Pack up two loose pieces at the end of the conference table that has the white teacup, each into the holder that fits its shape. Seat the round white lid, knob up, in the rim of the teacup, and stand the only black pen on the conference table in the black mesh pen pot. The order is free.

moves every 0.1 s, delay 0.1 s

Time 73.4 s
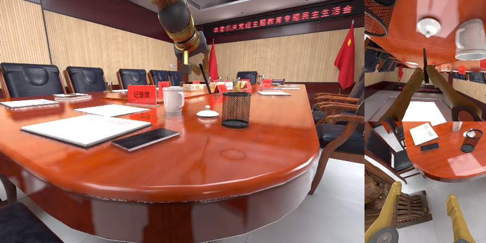C514 R555482272442568544579535551100e619458178 L518491404538554575408532524008e463428300

L526462458491519517500
L528470455490521519500
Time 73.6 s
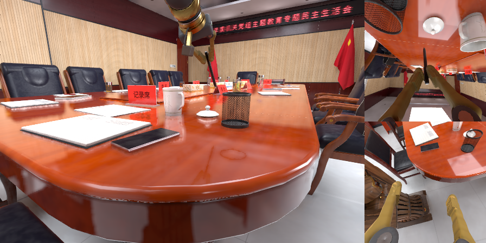C514 R555482272442568544579535551100e619458179 L522484398540561569408525531008e466423295

L528479455490521519500
L526486457491519517500
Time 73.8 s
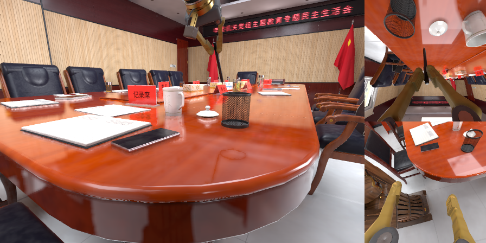C514 R555482272442568544579535551100e619458179 L527479391541569560410517541008e468421290

L522493463492516515500
L517498470493514512500
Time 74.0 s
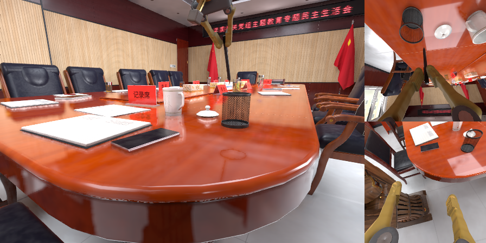C514 R555482272442568544579535551100e619458179 L531477384539576552414510550008e470420287

L513502478495510508500
L508503484497506505500
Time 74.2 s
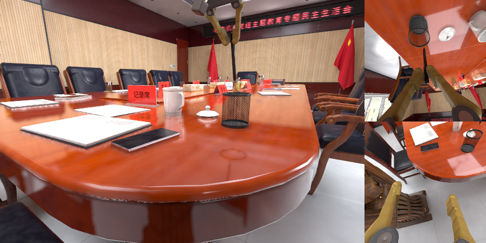C514 R555482272442568544579535551100e619458179 L534476380538580546418506556008e472420286

L504503490
L501501494
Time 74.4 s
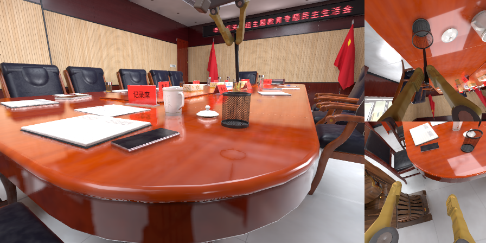C514 R555482272442568544579535551100e619458178 L536477377537582544419505559008e473420286

hold
hold
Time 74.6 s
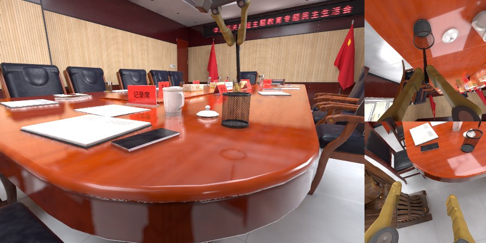C514 R555482272442568544579535551100e619458179 L536477377537582543419505559008e473420286

hold
hold
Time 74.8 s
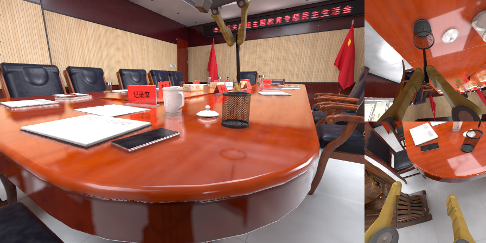C514 R555482272442568544579535551100e619458178 L536477377537582543419505559008e473420286

hold
L499509498
